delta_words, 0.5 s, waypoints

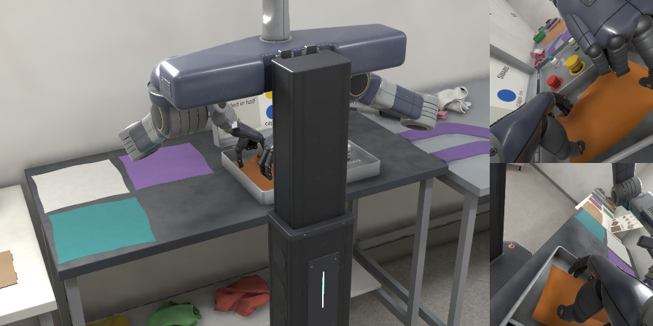R 74 863 1651, 1 100 0, -91 1 -42, 62, tips 15 8 124, 24 85 126, 6 85 126, -10 41 66, -21 39 59. L -9 892 1782, 0 100 0, -91 0 -42, 57, tips 15 -10 124, 23 -83 125, 6 -83 125, -10 -41 66, -22 -39 59. Base. Camera 924, -2 45 89, 100 3 0

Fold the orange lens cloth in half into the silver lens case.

R right 0 close 1t500500500i500500500m500500500r500500500l499500499 L right 8 away 4 tipnear 1 close 14t500492500i500508500m500507500r499500500l500500500 B500500500
